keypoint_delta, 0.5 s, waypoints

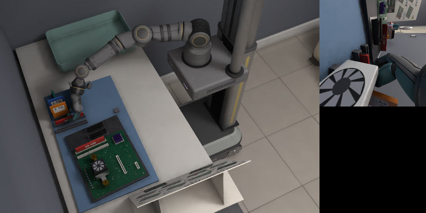R -431 1351 914, -61 75 -27, 39 0 -92, 17, tips 12 24 104, 20 54 105, 6 54 106. Base. Camera 1398, -2 81 58, 100 2 0

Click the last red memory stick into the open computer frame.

R499504499503499494497499507t500505500i500495500m500494500 B500500500
